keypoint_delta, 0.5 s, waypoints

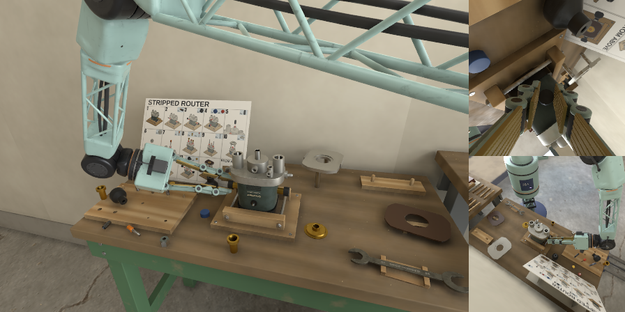R -55 430 671, 93 35 9, 21 -71 68, 25. Base. Camera 1276, -3 45 89, 100 6 0

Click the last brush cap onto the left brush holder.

R516502498502494505498507492 B500500500
